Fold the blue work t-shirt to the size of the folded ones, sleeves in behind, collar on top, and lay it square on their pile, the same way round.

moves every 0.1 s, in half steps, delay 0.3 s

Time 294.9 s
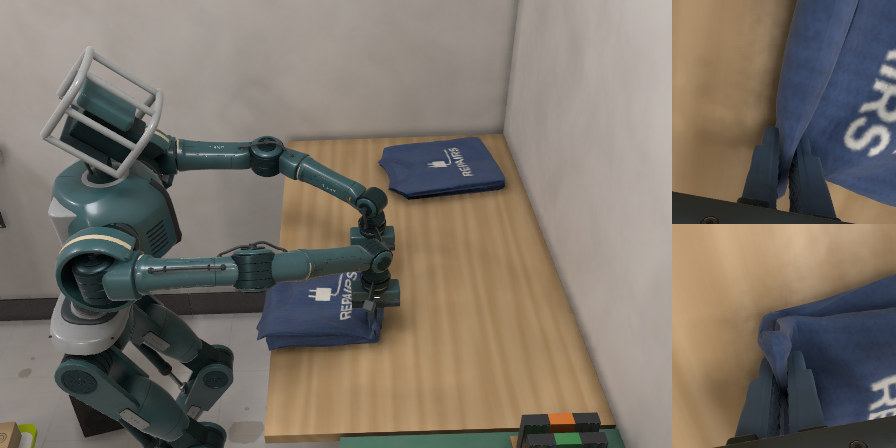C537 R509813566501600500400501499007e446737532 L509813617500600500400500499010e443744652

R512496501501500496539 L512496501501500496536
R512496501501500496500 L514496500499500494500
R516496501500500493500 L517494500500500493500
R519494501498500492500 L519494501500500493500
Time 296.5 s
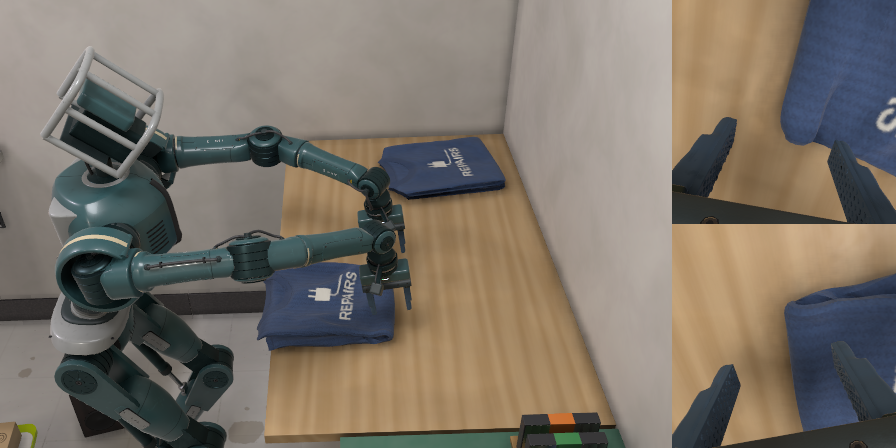C537 R518796565515599500401515499071e445727530 L518796617515599500401515499071e443736653

R439456469501500506500 L452448482501500506500
R430460465498500506500 L444452479500500507500
R422464462500500507500 L439456476500500507500
R415466457500500507500e454454433 L437456475500500507500
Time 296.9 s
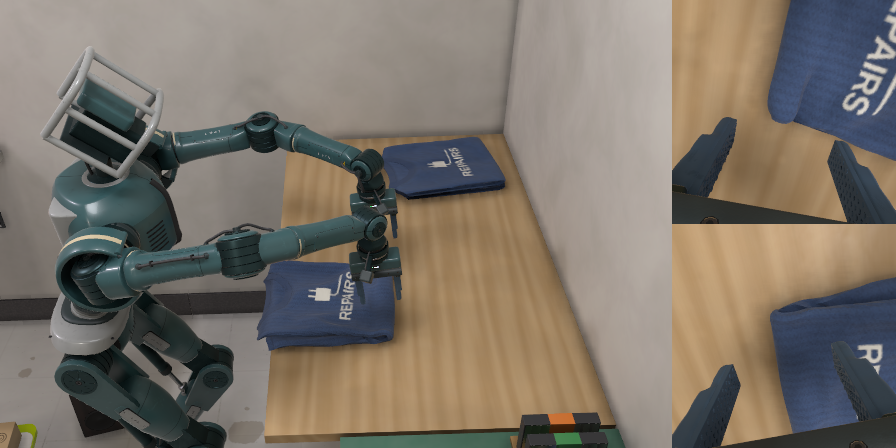C537 R510785560512599500401512499071e442717520 L511783615512599500401512499071e442728657

R411470457500500507500 L434458472500500507500e488466514
R411474457500500507500 L431462473500500507500
R413476458500500507500 L432466471500500507500
R414480459499500509500 L435470471500500507500
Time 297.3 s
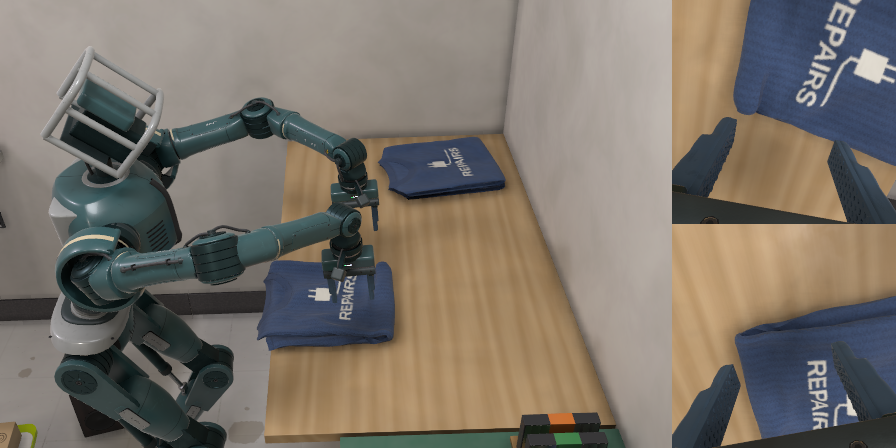C537 R493777552508600500400508499071e433706505 L498773610508600500400508499071e440721662

R416482460499500509500 L439470473500500507500
R425486464 L445476478
R455492477499500504500 L466486487501500503500
hold
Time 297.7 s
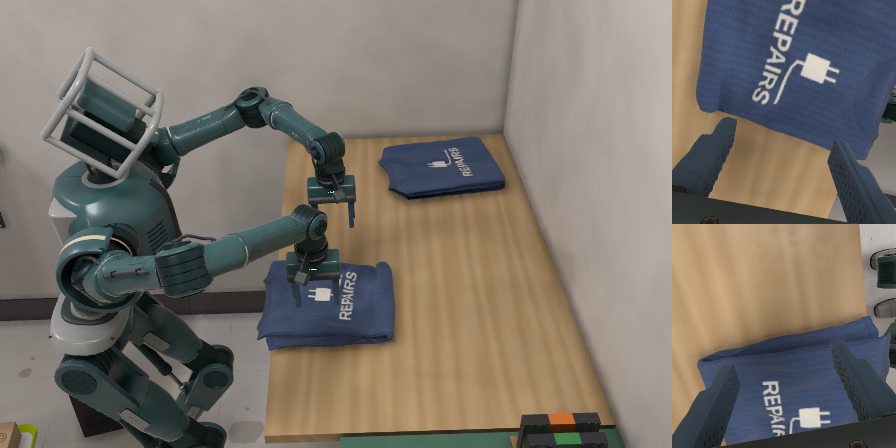C537 R474771543503600500400503499071e422701490 L484765603503600500400503499071e438715664

hold
L502502501499500502500
hold
R500500500
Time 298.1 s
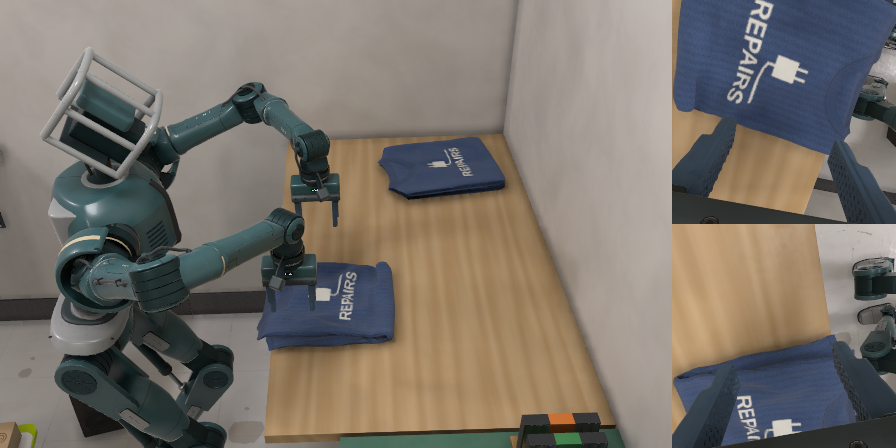C537 R464769537500600500400500499071e415701483 L476762600501600500400501499071e437713665

B496500500
B484500498
B470500497
B463500496
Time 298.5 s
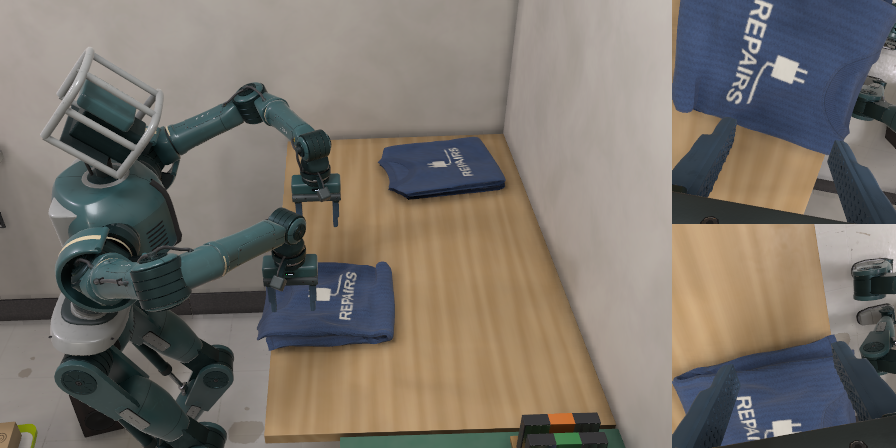C537 R464769538500600500400500499071e415701483 L476762600500600500400500499071e437713665

L496496499 B469500497
B484500499
hold
hold
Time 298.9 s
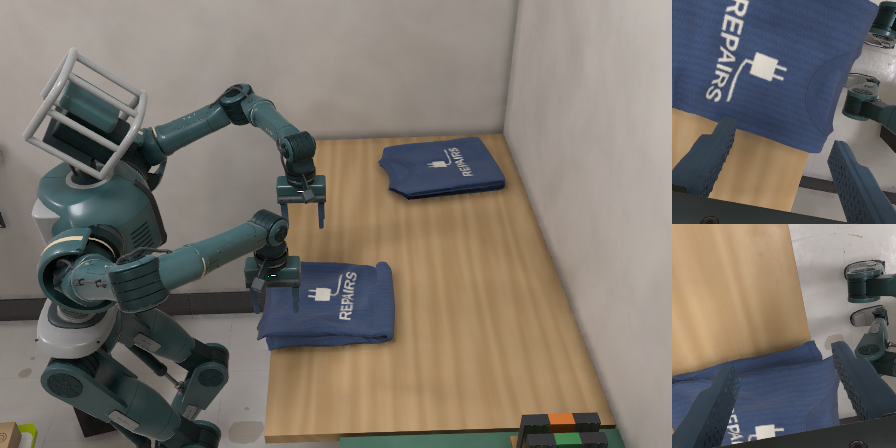C537 R452769537500600500400500500071e403701482 L465762599500600500400500500071e427713664

hold
hold
hold
hold
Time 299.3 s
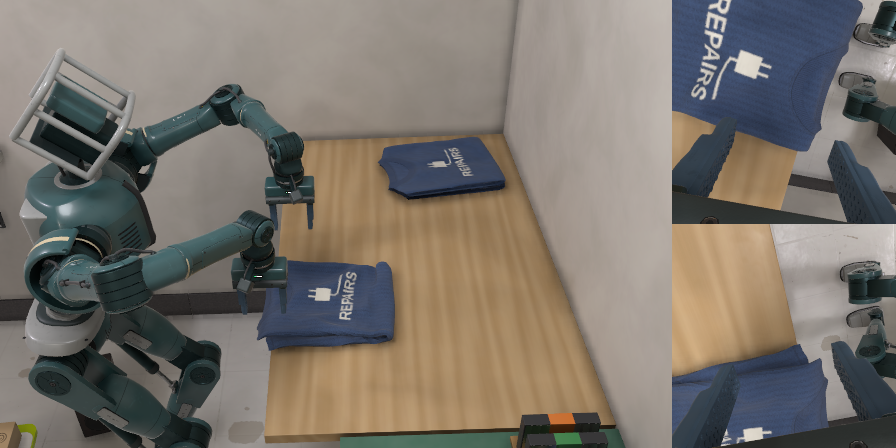C537 R449769536500600500400500500071e399701482 L461762599500600500400500500071e422713664

hold
R498502506503500499500
R495506518509500501500
R492512533516498506500
R489516548523498506500
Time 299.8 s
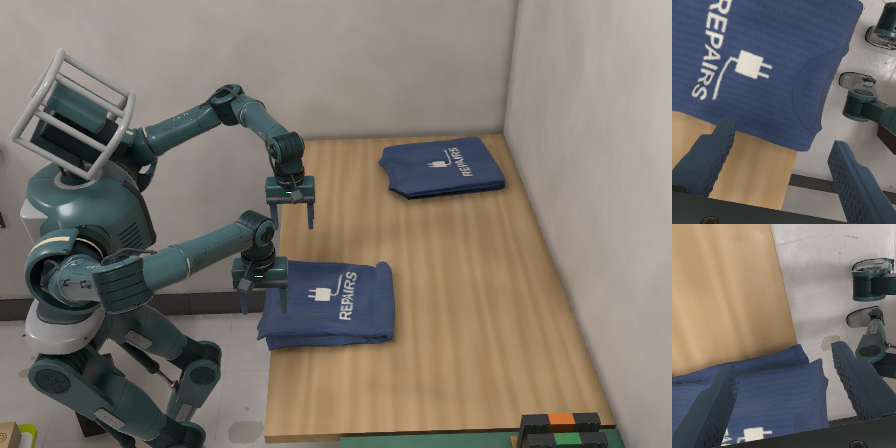C537 R448769536500600500400500500071e399701482 L461762599500600500400500500071e423713664

R484518564529500507500
R479516578537500510500
R476512585541502511500
R475504591548506511500e514550486
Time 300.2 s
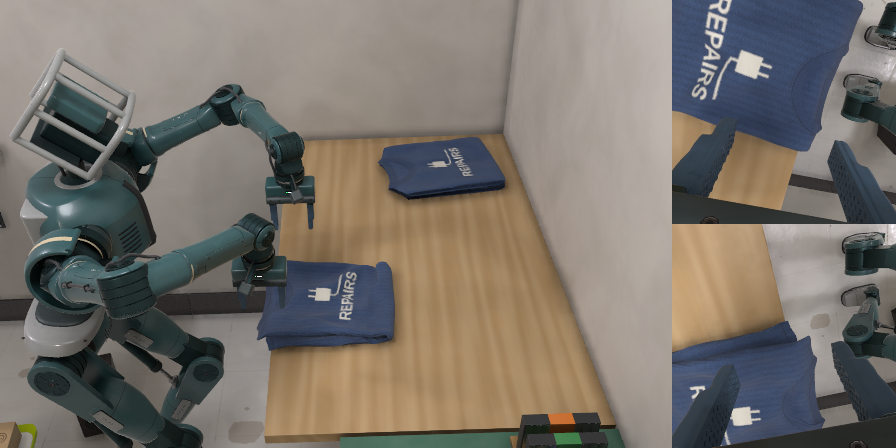C537 R446772545497599514400497499071e401703482 L461762599500600500400500500071e423713664

R472494599553508514500e514558483
R475482599558512518500e512558486
R480468598560518521500e508564484
R486456589562524523500
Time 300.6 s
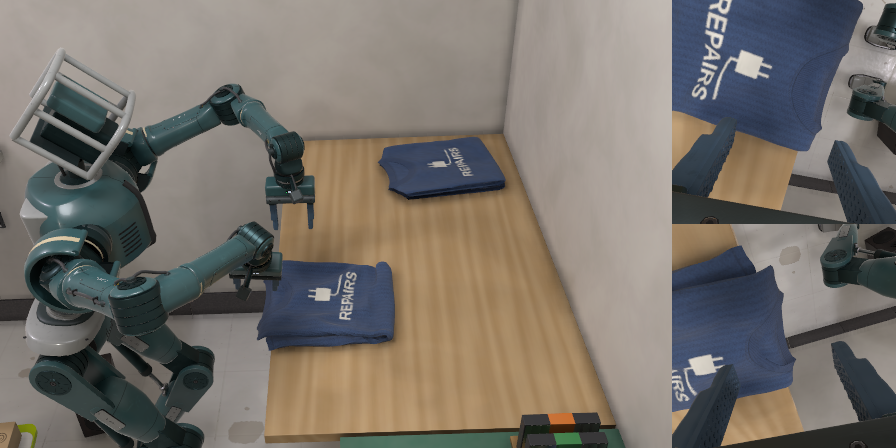C537 R441774564489589545401488499071e404712480 L461762599500600500400500500071e423713664

R497446575563530525500
R512440561562536530500
R527438542560540533500e489574481
R540440522557546534500e483578482 Le500500500
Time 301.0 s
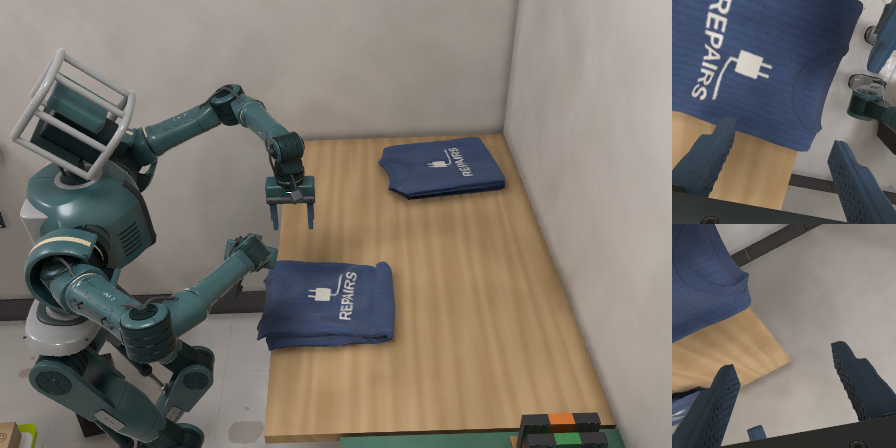C537 R437767585487558580404472504071e406725477 L461762599500600500400500500071e423713664

R557442505555552537500
R568446488551556539500
R575460471545558540500
R573476455540558541500
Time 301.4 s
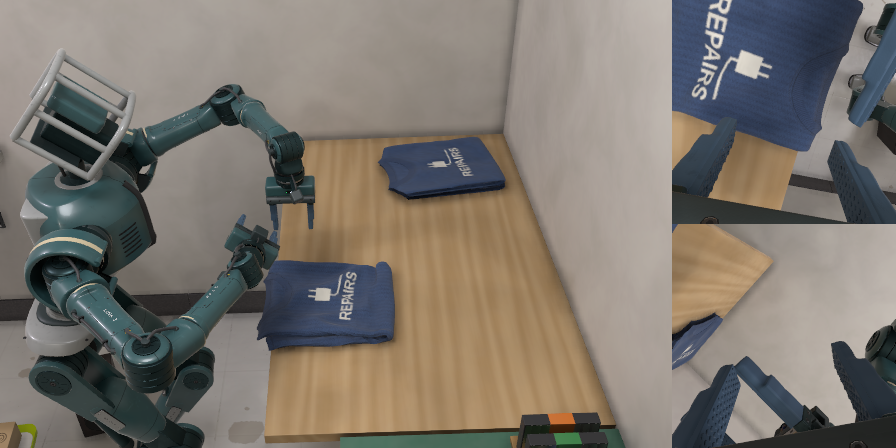C537 R444754593507517598418445515071e404739474 L461762599500600500400500500071e423713664

R571492442536558543500
R564508434531554543500e475550495
R555524429526552544500e477546499
R544538424520550545500e473542497
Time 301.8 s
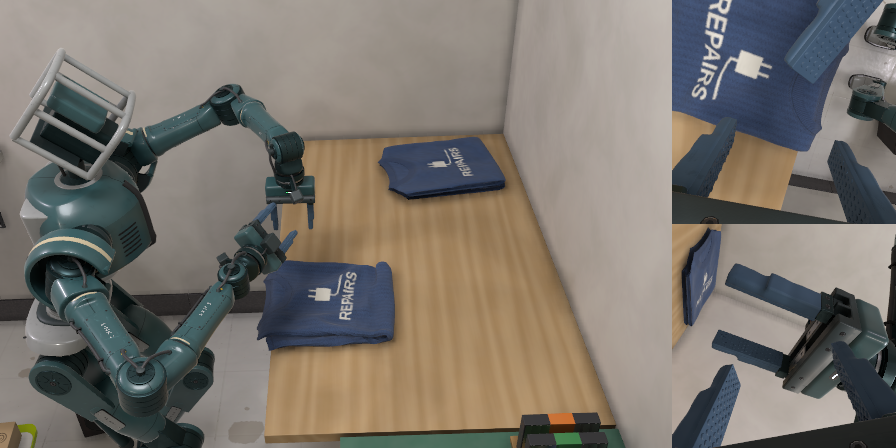C537 R460746585548494588449417522071e400752471 L461762599500600500400500500071e423713664

R531550422518546546500e472538495
R517558425514542543500e473532497
R508562428511540541500e473530497
R499560434506536538500e475526498
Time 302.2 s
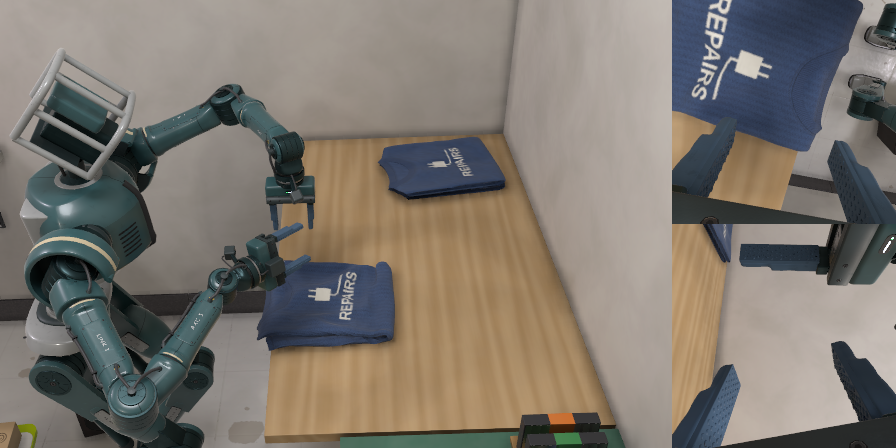C537 R471752570578502563488402518071e394762470 L461762599500600500400500500071e423713664

R491560438505532535500e477522499
R484554448503526531500e479518498
R482548454501522527500e482514498
R483538464500518522500e487510498
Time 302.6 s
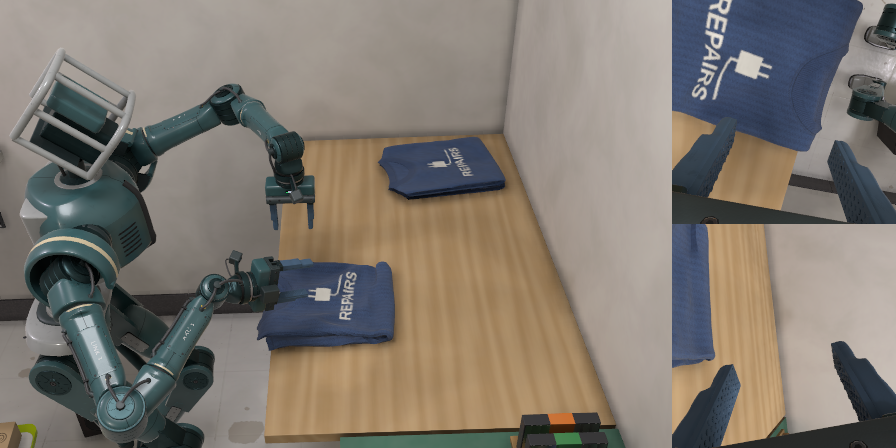C537 R472766554589524539523403509071e388768469 L461762599500600500400500500071e423713664

R483530472500516517500e490508501
R487522479500512514500e493506500
R492514487499506509500e496506502
R496508495e497504501
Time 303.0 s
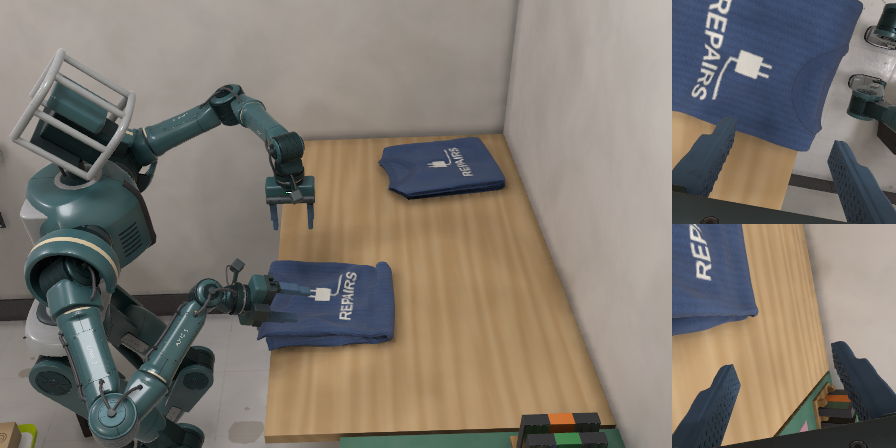C537 R468775545588541525542409502071e384771468 L461762599500600500400500500071e423713664

hold
hold
hold
hold
